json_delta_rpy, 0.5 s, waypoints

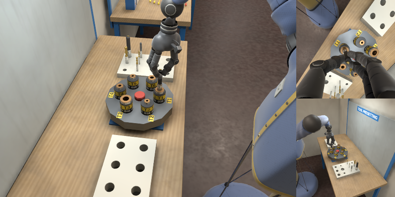R 569 -99 224, 7 8 -99, 70 70 11, 2, tips 0 -12 176, 15 14 178, -15 12 178. Base. Camera 360 629 805, 25 -67 -70, -94 -34 0

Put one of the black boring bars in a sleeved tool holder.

{"arm": {"position": {"x": -0.9, "y": -0.3, "z": -13.1}, "rotation": {"roll": 0.1, "pitch": -0.1, "yaw": 0.0}, "grip": 0.00, "thumb": {"thumb_x": 0.0, "thumb_y": 4.0, "thumb_z": -2.0}, "index": {"index_x": 0.0, "index_y": -4.0, "index_z": -2.0}, "middle": {"middle_x": 0.0, "middle_y": -3.0, "middle_z": -2.0}}}
